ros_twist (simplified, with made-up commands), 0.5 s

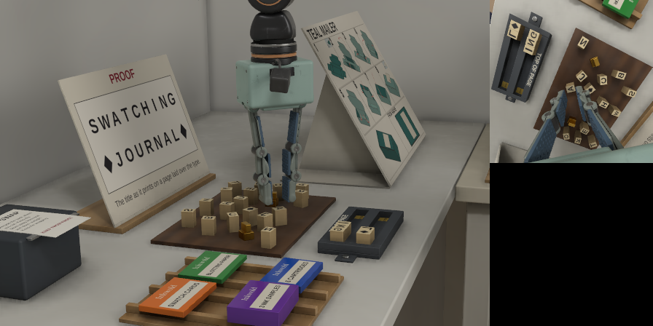R 485 148 59, -1 0 -100, 67 75 -1, 22. Camera -37 1144 377, 49 -84 -24, -87 -49 -3

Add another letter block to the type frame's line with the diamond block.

twist: {linear: {x: 0.000, y: 0.000, z: -0.030}, angular: {x: 0.00, y: 0.00, z: 0.00}}
gripper: {position: 0.011}
